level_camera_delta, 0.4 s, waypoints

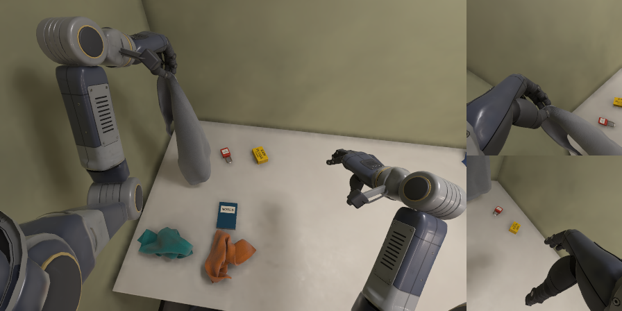R 288 542 297, -1 99 13, -22 -13 97, 96, tips 15 -13 123, 21 105 125, 4 106 125, -13 107 121, -28 105 102. L -160 347 489, 12 95 28, -36 31 -88, 0, tips 15 -43 122, 21 -58 125, 4 -57 125, -13 -52 122, -28 -54 109. Base. Head 8 55. Camera 884, 0 82 57, 100 0 0

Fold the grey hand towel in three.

R500500499t500500500i500502499m500499500r500500500l500500500 L500499500500500500500t503478490i499516494m500508496r500501500l500500500 B500500500 E529447
